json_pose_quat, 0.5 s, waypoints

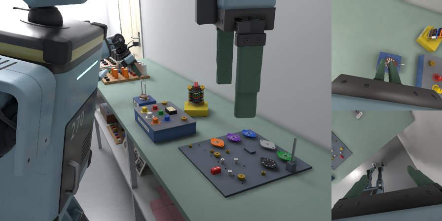R 397 -312 442, 0 0 -100, 0 -100 0, 110. L 140 819 174, 47 20 -86, 40 -91 1, 11. Base. Camera 325 -639 547, -3 93 -37, 100 2 -4
{"right": {"position": [0.397, -0.312, 0.442], "rotation": [0.000, -1.000, 0.000, 0.000], "gripper": 0.110}, "left": {"position": [0.140, 0.819, 0.174], "rotation": [0.049, -0.944, -0.200, -0.257], "gripper": 0.011}, "base": [0.000, 0.000, 0.000]}

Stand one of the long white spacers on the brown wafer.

{"right": {"position": [0.397, -0.312, 0.441]}, "left": {"position": [0.139, 0.821, 0.165], "rotation": [0.051, -0.944, -0.201, -0.256], "gripper": 0.008}}
